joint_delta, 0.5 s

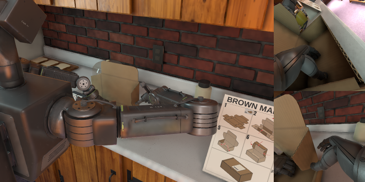R joints 87 60 -105 106 65 -15 84, 565 -144 1036, 6 77 -64, 100 -7 0, 48, tips 13 7 104, 18 68 105, 3 67 105, -11 67 102, -23 70 92. L joints 81 33 -105 88 104 -37 -34, 518 37 915, 1 0 -100, -19 98 0, 56, tips 11 -6 105, 18 -75 105, 4 -75 105, -10 -76 102, -23 -77 91. Torso joints 780. Base. Camera -331 -542 1589, 81 38 -46, 42 -91 0

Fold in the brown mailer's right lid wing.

R534506458484590522419496t500504501i500500500m500500500r500500500l500501500 L486497499489504503487510t505507500i500499500m499495502r500500500l500500500 T499 B500500500
